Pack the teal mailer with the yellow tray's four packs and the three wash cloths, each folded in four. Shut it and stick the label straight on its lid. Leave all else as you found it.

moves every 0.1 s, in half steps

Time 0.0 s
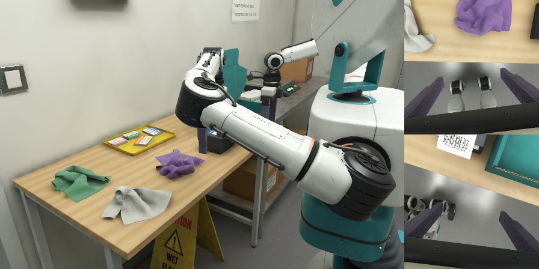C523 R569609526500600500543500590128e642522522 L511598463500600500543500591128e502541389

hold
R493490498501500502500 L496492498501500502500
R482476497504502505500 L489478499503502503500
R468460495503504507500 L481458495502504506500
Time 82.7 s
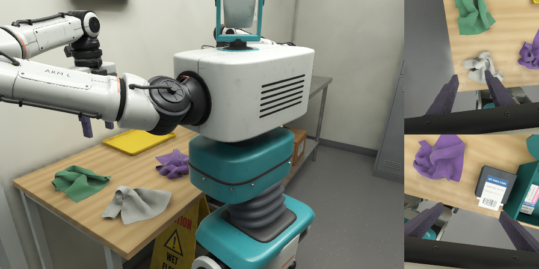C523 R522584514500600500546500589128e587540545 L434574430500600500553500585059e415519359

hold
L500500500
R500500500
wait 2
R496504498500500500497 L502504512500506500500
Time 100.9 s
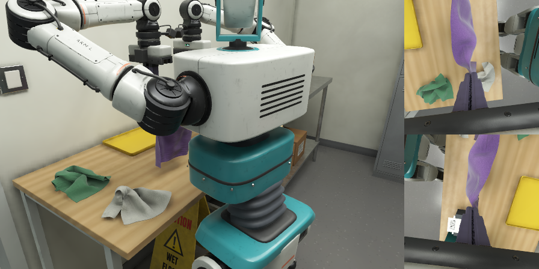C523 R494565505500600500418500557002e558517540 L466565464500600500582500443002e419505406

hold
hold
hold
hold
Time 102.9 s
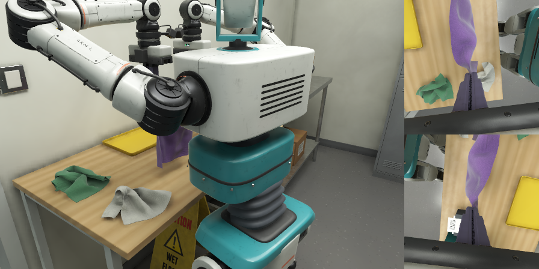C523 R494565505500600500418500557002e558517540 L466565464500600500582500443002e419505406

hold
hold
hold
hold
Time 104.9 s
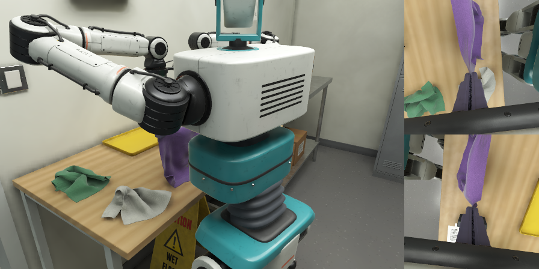C523 R500591507500600500418500557002e565529545 L469591461500600499582499443002e416513410

R463536524 L463536524e493518498
R465536523 L463534524
R465534523 L463532524
R463534524e478510498 L463534524
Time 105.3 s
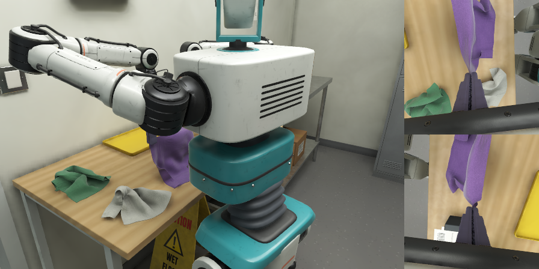C523 R492599512500600500418500557002e560534545 L461599467500600499582499443002e414518410

R463534524 L465536523
R466534525 L465536523
R464534526 L463534524
R463536524 L463534524
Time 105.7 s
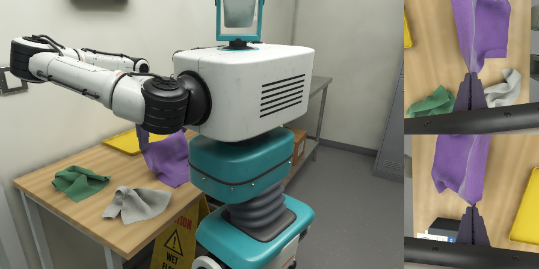C523 R484607518500600500418500557002e555537544 L453607472500600499582499443002e413523411

R463536524 L464534526
R463534524 L464534526
R465534523 L466534525
R465534523 L463534524
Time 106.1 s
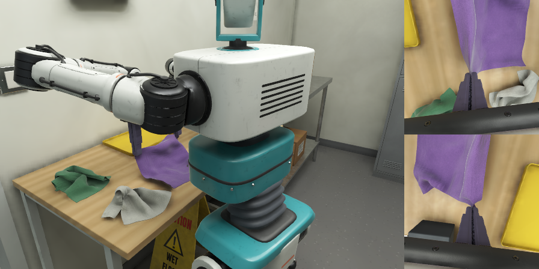C523 R476614523500600500418500557002e550541543 L445614478500600499582499443002e412528413

R463534524 L463536524e502518512
R464536526 L465536523e503516513
R464534526 L465534523e502518512
R463534524 L463534524e502522512
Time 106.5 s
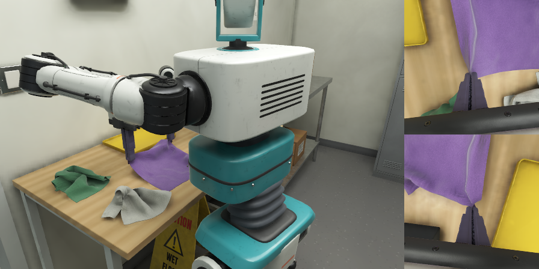C523 R468622529500600500418500557002e543545540 L437622483500600499582499443002e413533415

R465534523 L465534523e503522513
R471528518 L472526520e503516510
R480518513 L481518515
R491508508 L491510508
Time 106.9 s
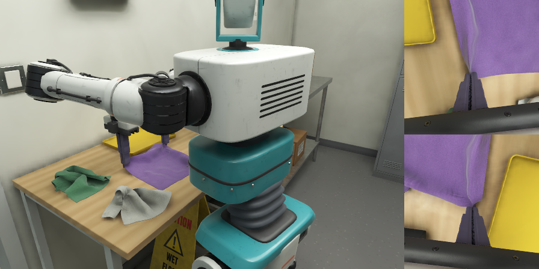C523 R463628532500600500418500557002e537549538 L432628487500600499582499443002e413537418

hold
hold
L500498500
hold
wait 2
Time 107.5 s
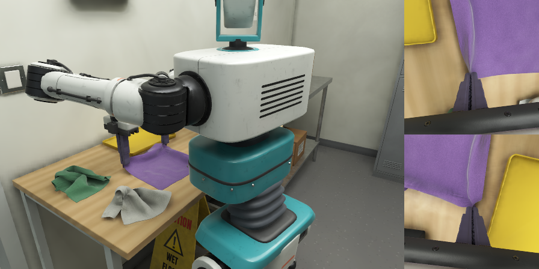C523 R463628532500600500418500557002e537549538 L431628487500600500582500443002e413537418

R503490497 L503490497500502500500
R506478495500502500500 L506480495500504500500
R511466491500504500500e511476507 L509468492500506500500
R514460489500506500500 L512462490500506500500
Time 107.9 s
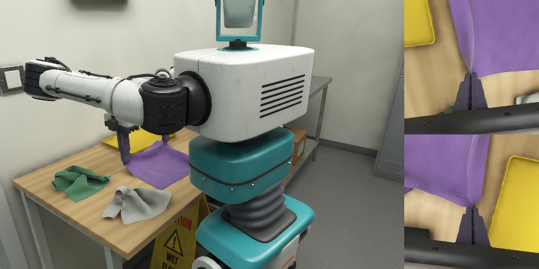C523 R464623531499600500419499558002e539546538 L433624486500600500580500441002e413535417

R519458485 L516460487500504500500
R522460482 L519464485
R526464482 L522464482
R527466479 L523468481
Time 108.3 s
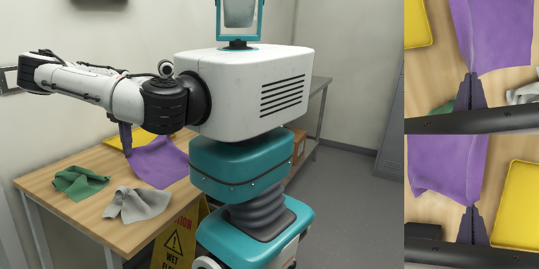C523 R469614528499600500420499560002e543542541 L437615483500600500579500439002e412530414

R530468476 L525470480
R532472477 L528474477e500478487
R536480474 L530480476e500478487
R537488470 L531488475
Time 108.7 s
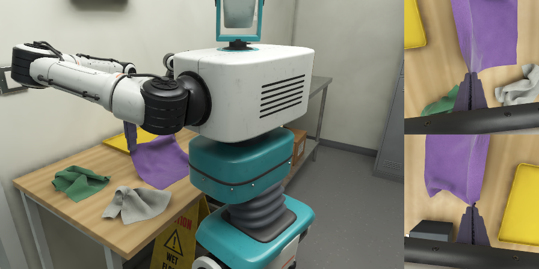C523 R475609523499600501420499560002e549539542 L442610479500600500579500439002e412526411

R537494470 L533494474
R537498470e519492505 L533500474
R537504470 L534504475
R536512471499500498500 L531510475
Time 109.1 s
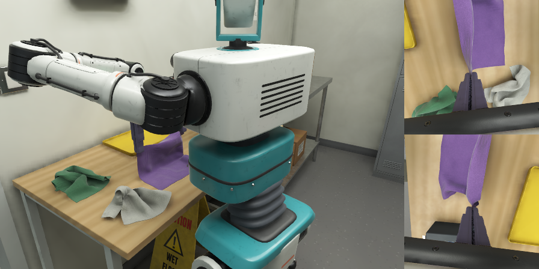C523 R483608516499600501420499560002e554538544 L449609473500600500579500439002e412525410

R536520474 L530518476
R533524474 L528524477
R530530476 L527530479
R528534477 L523532481
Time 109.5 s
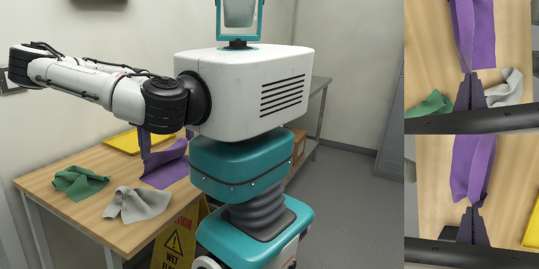C523 R491613510500600500420500560002e558541545 L456614467500600500579500439002e412527410

R526536482 L522534482
R525538483 L520536484e502510509
R520542484e506514501 L517540486
R516542487 L515540490
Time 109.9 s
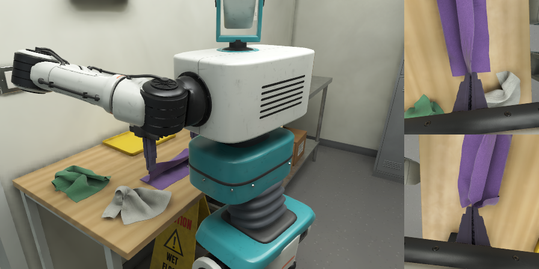C523 R496621506500600500420500560002e560545545 L460621464500600500579500439002e412530412

R511534491 L511534491
R508526494 L508524494
R505514496
hold
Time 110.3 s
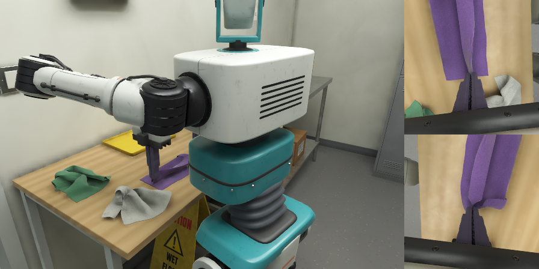C523 R498628504500600500420500560002e560547545 L462628462500600500579500439002e412533413

L500500500
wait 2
R500502500 L500504500
R500508500 L500510500
R501514502 L499516498
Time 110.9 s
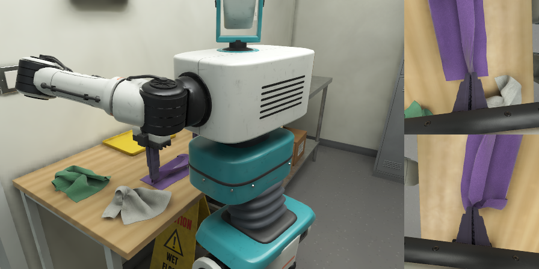C523 R499628504500600500420500560002e560548545 L462629462500600500579500439002e412534414

R501516502 L499520498
R500514503 L500516500
R500510503 L502512499
hold
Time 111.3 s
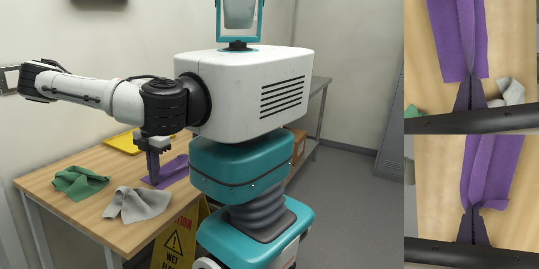C523 R499631505500600500420500560002e560549545 L462632462500600500579500439002e412536414

R500502500 L500502500
hold
hold
R500500500500500500534 L500500500500500500534
hold
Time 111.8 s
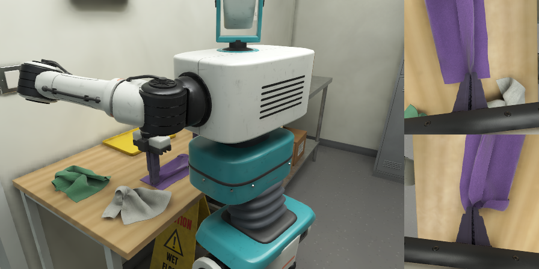C523 R499632505500600500420500560004e560549545 L462632462500600500579500439002e412536414

hold
hold
hold
hold
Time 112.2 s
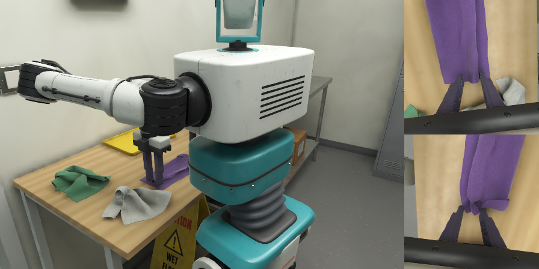C523 R499632505500600500420500560036e560549545 L462632462500600500579500439036e412536414

hold
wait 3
R503498497 L505498496
R508494494 L509496492
R512490493 L517492489
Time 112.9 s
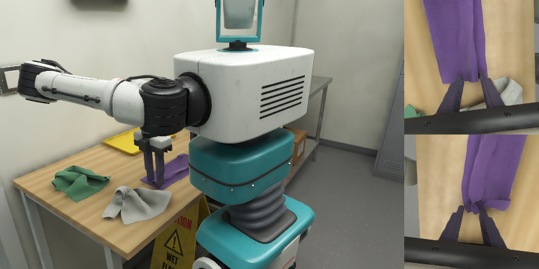C523 R500631504500600500420500560036e561549545 L464632461500600500579500439036e412536414

R515486490500500500503 L520488487500500500503
R515476490 L520478484
R514466492500500500506 L519466482500500500505
R506458495500502500500 L512458486500496500500
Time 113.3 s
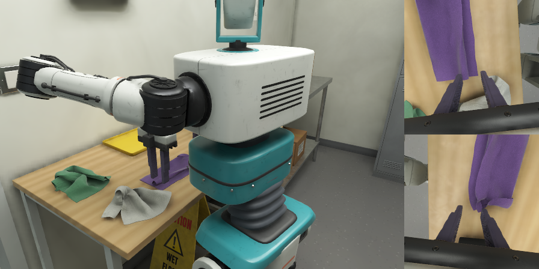C523 R503625502500600500420500560042e563547545 L468626457500600500579500439041e412534414

R498454501500504500503 L504452492500492500503e500468487
R488448510499508498500 L492446499500488500500e499466483
R480444516499512498504 L482442507499482498504e500466477
R475444520500512500500 L478440510499480498500
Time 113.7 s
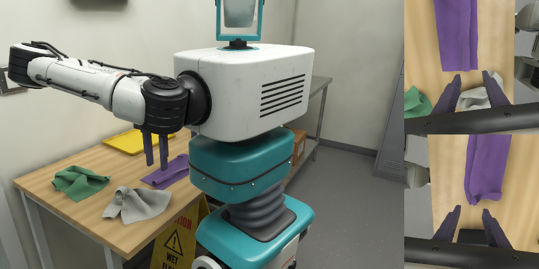C523 R500613504500600500424500566049e563541546 L465614458500600500586500449048e412526410

R475446520500512500500 L479442509498480501500
R480454516500510500500 L483452508500484500500
R486468511500506500500 L488466507500490500500
R491484505 L494482502500494500500
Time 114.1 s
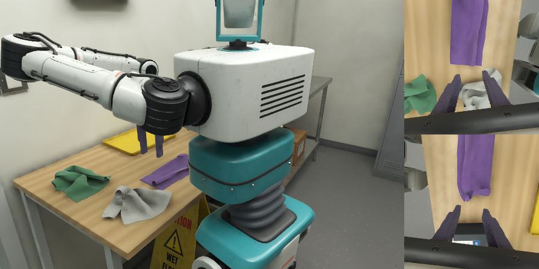C523 R496604507500600500429500570049e561537545 L462604459500600500591500458048e412521406

R497494503
L500500500
hold
R499504498502500499494 L500502500500502500495
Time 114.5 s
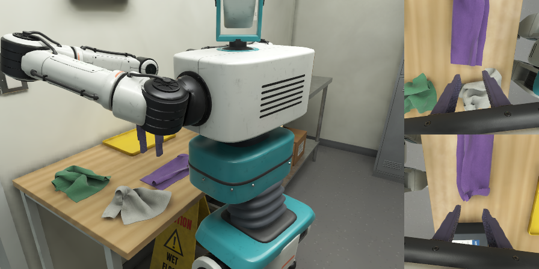C523 R496604508500600500429500570049e561536545 L462604459500600500591500458048e412521405

R497512493 L501512504500504500500
R493524485500498500481 L500524510500506500481
R488538476500494500500 L500538516500510500500
R482548468500492500475 L501548517500514500469
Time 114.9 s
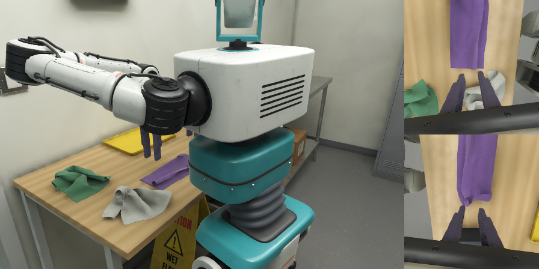C523 R494609504500600500427500569030e557539545 L462609461500600500589500454029e412524408

R480552465498492501500e463520492 L502552519500516500500
R481552467498494501484 L501552520500514500484
R481552467501494502500 L501552520500514500500
R484552467500492500500 L502552519501514502500
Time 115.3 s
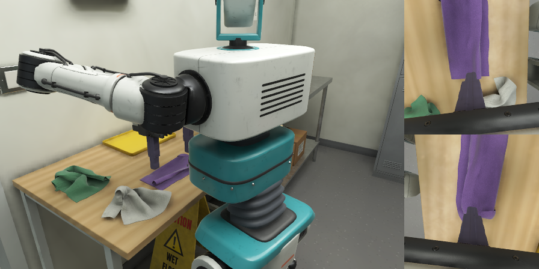C523 R489622496500600500423500564000e549544542 L463622466500600499582500443000e412530414

R490544478 L500546513501510502500e505518519
R494536489 L501538507
R499532496 L501532502
R502530499 L502530499
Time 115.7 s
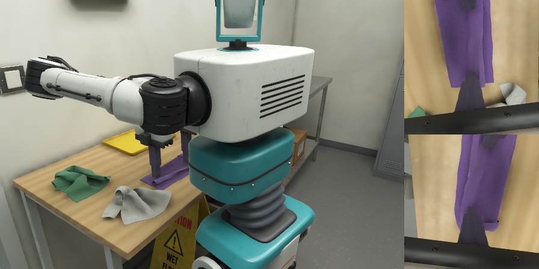C523 R488629494500600500422500563000e545549541 L463630467500600500580500440000e413535418

R502524499 L502526499
R500516500 L500518500
R500510500
L500502500
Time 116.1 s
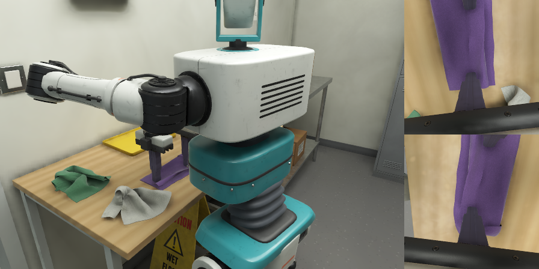C523 R488633493500600500422500563000e545552541 L463634467500600500580500441000e414537419

hold
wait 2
R504498499 L503500497
R509500495 L506500495
R511500491 L511500491
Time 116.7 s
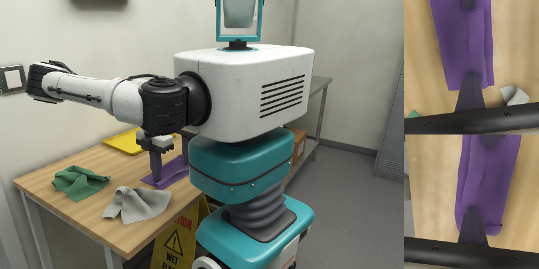C523 R489633493500600500422500563000e546552541 L464634466500600500580500440000e414537419

R514500489 L515500490
R515500490e500492500 L517500489
R515500490e500494500 L517500489
R514500489 L516500487
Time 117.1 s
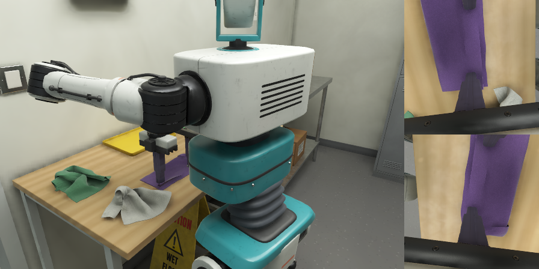C523 R492633491500600500422500563000e546551541 L467634464500600500580500440000e414538420

R516500487 L514500489
R516500487 L514500489
R515500490 L516500487
R515500490 L517500489
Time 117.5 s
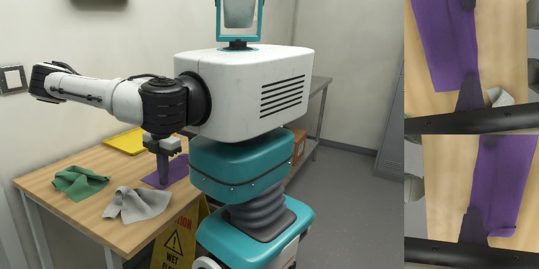C523 R496633488500600500422500563000e547551541 L470634461500600500580500440000e414538420

R515502490 L515500490
R515502490 L517500489
R514500489 L514500489
R512500490 L511500491
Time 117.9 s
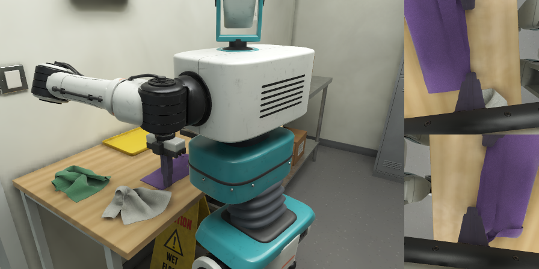C523 R498633486500600500422500563000e548552541 L474634459500600500580500440000e415539422

R509500492 L509500492
hold
hold
hold
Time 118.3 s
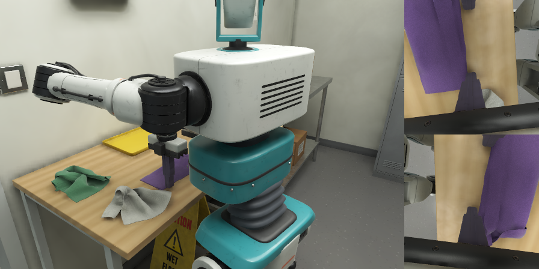C523 R500633485500600500422500563000e548552541 L475634458500600500580500440000e415539422

R500492500 L500494500e500490500
R500482503 L500488500e497486497
R495476509 L495484504e500488497
R487478516 L491484508e498488494
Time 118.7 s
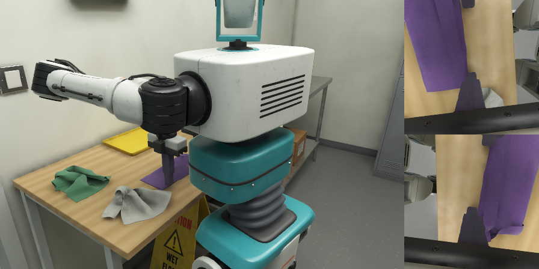C523 R500630486500600500422500563000e548550542 L475631458500600500580500441000e415537422

R478488528 L482492512
R474498538 L476500514
R474506538 L478504515
R478510530 L482506512
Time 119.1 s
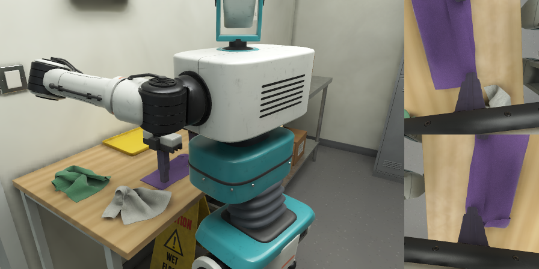C523 R495629492500600500422500563000e550549542 L471631461500600500580500441000e414536420

R487516518 L488512507
R495522507 L497516503
R498520501 L501514502
R498514501 L500510500
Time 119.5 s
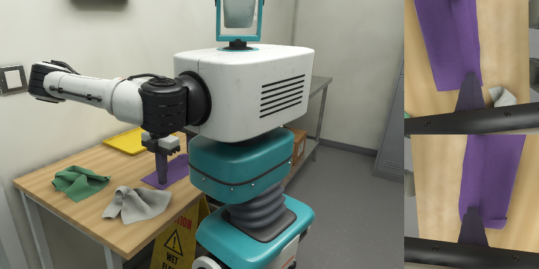C523 R493633495501600500422501563000e550551542 L469634462500600500580500440000e414538420

L500506500
hold
hold
R495500504 L494500502
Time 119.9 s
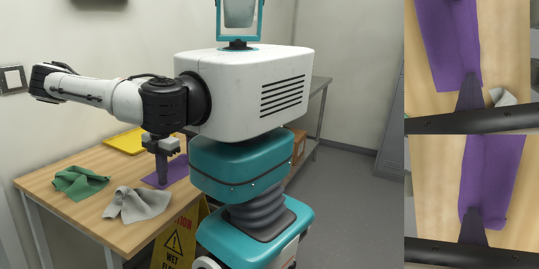C523 R493634496500600500422500563000e550551542 L469634462500600500580500440000e414538420

R488500507 L488500507
R480500511 L480502513
R475500517 L477502519
R474500518 L477500519
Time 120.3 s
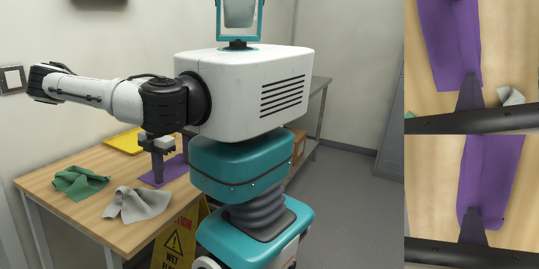C523 R489634498500600500422500563000e548551542 L465634465500600500580500440000e414538419

R474500518e486492496 L475500517
R474500518 L475500517
R474500518 L475502517
R473500517 L474502518
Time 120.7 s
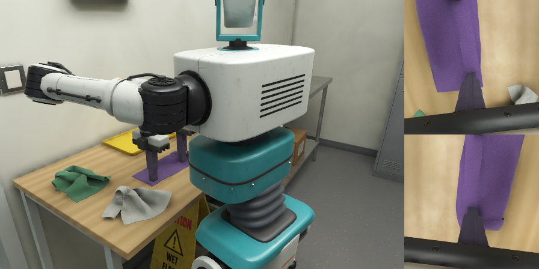C523 R482634503500600500422501563000e546551541 L459634469500600500580500440000e413538418

R475500517 L475500517
R480500513 L480500513
R485500510 L488500510e501494502
L492500506
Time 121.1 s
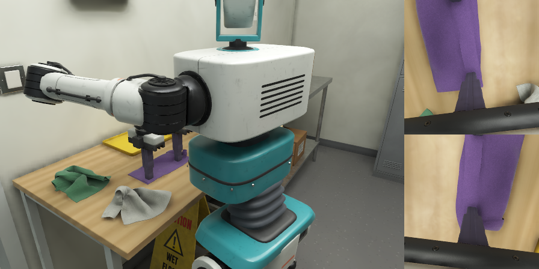C523 R478634505501600500422501563000e543551540 L456634472500600500580500440000e413538418

L497500503
hold
hold
R498488501501500502510 L500492500500500500510
R500474500501500502512 L500480500500500500512
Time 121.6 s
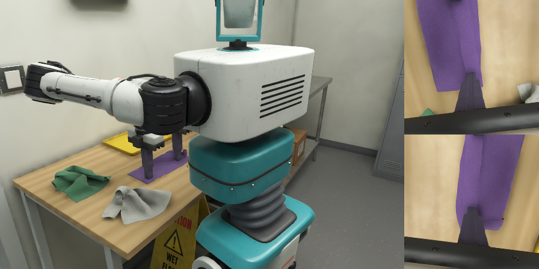C523 R478633505500600500422500563000e543550540 L455634472500600500580500440000e413537417

R504460499500498500500 L503468497
R512454498499494498523 L507462492500502500511
R526462497500488500500 L517464479
R542472495500480500511 L528468467500502500512
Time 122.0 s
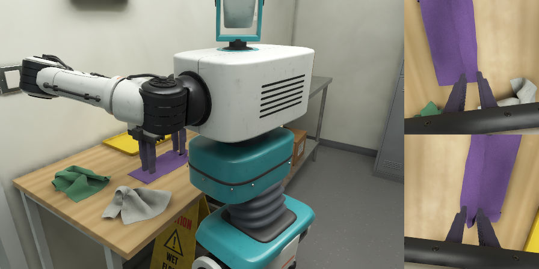C523 R481624505500600500419500559023e546546542 L457626470500600500580500440023e412533415

R549478494500476500500 L531470462500504500500
R547480495499476498506e536482510 L530472461499504498505e500476487
R539486494499482498500 L525478467
R527490496500488500500 L518484478500502500500
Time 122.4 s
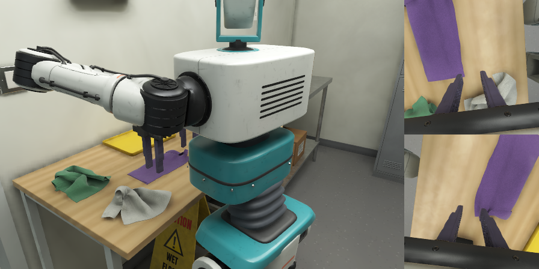C523 R491620504499600500411500545040e554543544 L463620462500600500579500438040e412529412

R514494499502494499500 L508492488
hold
R500500500499500498500
hold
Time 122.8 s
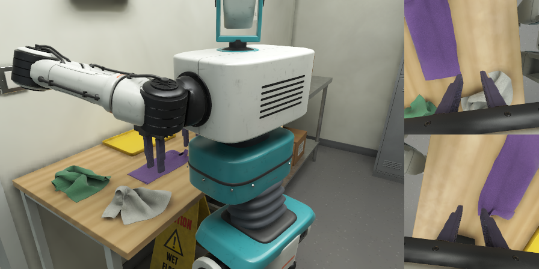C523 R493619503500600500409500542040e556542544 L464619460500600501578501438040e412528412

hold
R495506507
R487512516500500500503
R480518523
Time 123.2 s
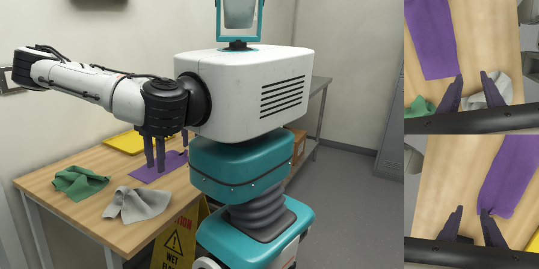C523 R492620505500600500409500542040e555543544 L464619460500600500578500437040e412528412

R476522527500500500504
R476524527
R479524525
R487526518
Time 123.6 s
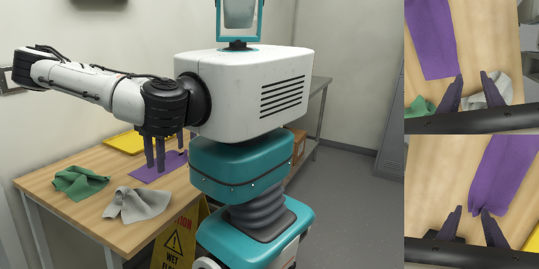C523 R487625510500600500409501542044e553546544 L464619460500600500578500437040e412528412

R493526508
R497526503
R497524503
R497520503
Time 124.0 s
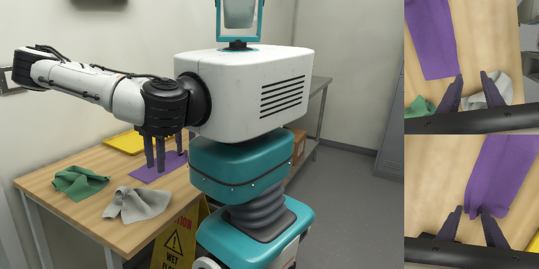C523 R486631512500600500409500542044e553549543 L464619460500600500578500437040e412528412

R497514503
hold
R500502500
hold
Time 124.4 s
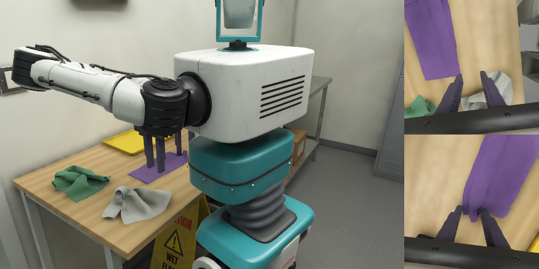C523 R485633513500600500409500542044e552550543 L464619460500600500578500437040e412528412

hold
hold
R500500500500500500489
hold
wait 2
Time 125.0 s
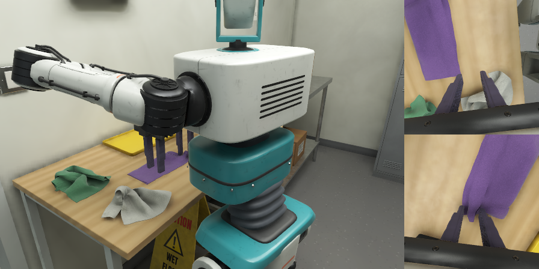C523 R485633513500600500409500542033e552550543 L464619460500600500578500437040e412528412

R500500500500500500489
hold
hold
hold
R500500500500500500489
